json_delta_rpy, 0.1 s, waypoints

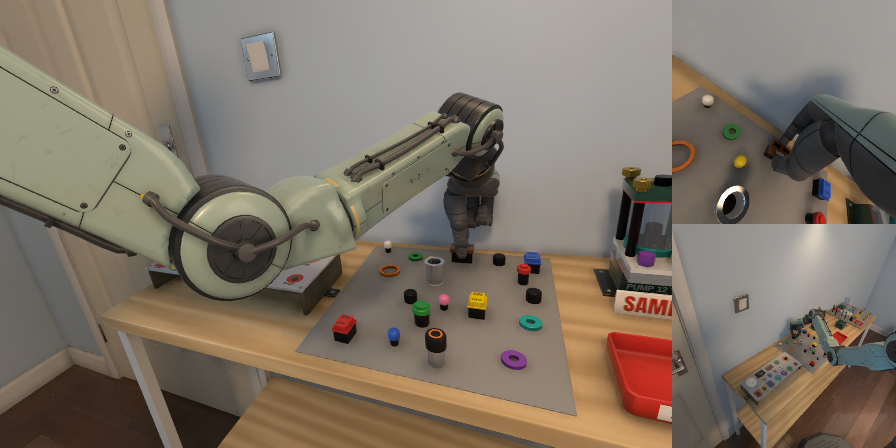R 794 -6 35, 0 0 -100, 91 42 0, 10, tips 19 35 148, 21 74 150, 9 53 80, -13 49 71. Camera 244 -344 333, 57 74 -35, 76 -64 -12

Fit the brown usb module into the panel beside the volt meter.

{"arm": {"position": {"x": 0.0, "y": 0.0, "z": 20.0}, "rotation": {"roll": 0.0, "pitch": -0.1, "yaw": -0.9}, "grip": 0.00, "thumb": {"thumb_x": 1.8, "thumb_y": 14.6, "thumb_z": -3.6}, "index": {"index_x": 2.9, "index_y": -13.7, "index_z": -3.9}, "middle": {"middle_x": 0.0, "middle_y": 0.0, "middle_z": -3.0}, "ring": {"ring_x": 0.0, "ring_y": 0.5, "ring_z": -2.2}}}
